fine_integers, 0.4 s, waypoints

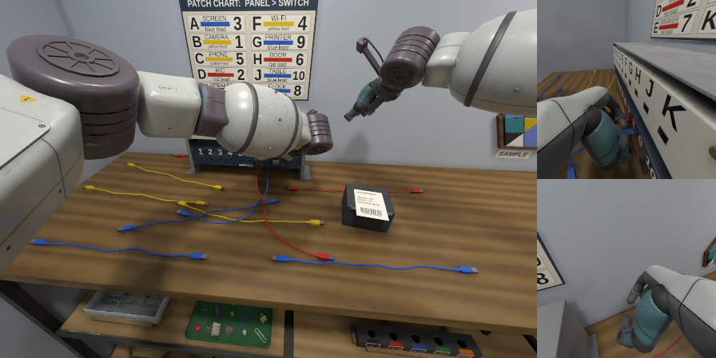R 906 -326 241, 41 35 -84, 64 -76 0, 14, tips 24 34 133, 26 83 136, 9 55 93. L 922 -66 76, 54 -4 -84, -16 -99 -5, 1, tips 22 -42 133, 28 -70 136, 9 -56 79. Base. Head -5 34. Camera 262 -7 459, 83 -7 -56, -9 -100 0
90591,-32622,24131,-26712,-9769,-7847,1438,2405,3387,13297,2554,8273,13554,855,5456,9304,92192,-6612,7626,-29982,2648,-8843,124,2234,-4168,13309,2773,-7030,13611,889,-5634,7853,0,0,0,-860,5924

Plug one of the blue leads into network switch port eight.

90700,-32685,24012,-26709,-9762,-7830,1448,2407,3368,13298,2532,8271,13545,855,5441,9230,92961,-6939,7414,-29997,1985,-8519,0,2746,-6246,12207,3143,-4923,12202,891,-5632,7864,0,3,2,-850,5922
